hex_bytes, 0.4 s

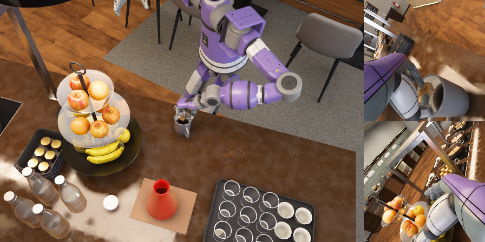R -156 805 1009, 5 25 -97, -98 18 0, 96, tips 15 -12 123, 21 106 124, 4 106 125, -13 107 122. L 58 1222 790, -16 95 -26, 88 1 -48, 7, tips 18 -31 107, 19 -61 109, 6 -45 63, -10 -44 55. Camera 2225, 4 85 53, 100 -4 0

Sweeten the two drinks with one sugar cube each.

8008008008008008000008008008008008008008008008008008008007F18017CF800800800E7B80384A8207F277B838800800800800800800
